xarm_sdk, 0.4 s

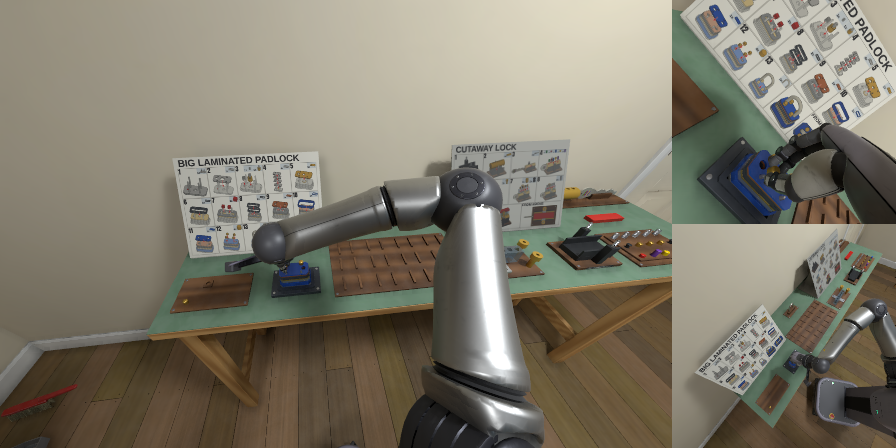R 506 -134 94, 1 0 -100, 90 -43 1, 5, tips 13 31 105, 20 48 105, 5 48 105, -9 36 47. Base. Head -32 40. Camera 123 -47 542, 65 -41 -64, -53 -85 0
arm.set_servo_cartesian([506.5, -134.1, 93.9, 179.6, -0.3, 64.5])
arm.set_gripper_position(51)
arm.move_thumb(12.7, 30.9, 104.5)
arm.move_index(19.6, 48.4, 105.0)
arm.move_middle(5.1, 48.4, 105.4)
arm.move_ring(-9.1, 36.1, 47.0)
base.move(0.0, 0.0, 0.0)
head.move(-32.0, 39.9)

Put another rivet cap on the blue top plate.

arm.set_servo_cartesian([505.5, -135.5, 90.6, 179.7, -0.1, 64.5])
arm.set_gripper_position(0)
arm.move_thumb(13.7, 40.6, 101.6)
arm.move_index(18.7, 44.3, 103.5)
arm.move_middle(4.9, 43.9, 103.5)
arm.move_ring(-9.1, 36.2, 46.9)
base.move(-0.1, -0.1, 0.0)
head.move(-31.9, 39.9)
